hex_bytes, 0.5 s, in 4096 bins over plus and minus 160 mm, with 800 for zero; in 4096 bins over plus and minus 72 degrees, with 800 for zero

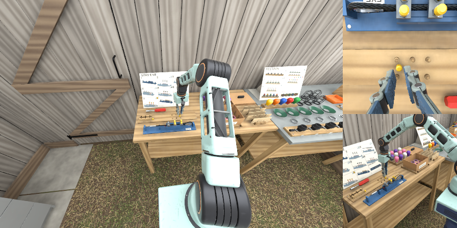R 69 665 652, 0 100 1, -94 0 -35, 19. Base. Camera 725, 0 73 69, 100 0 0

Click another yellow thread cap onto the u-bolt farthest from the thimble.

8177F3945800800800DCD800800800
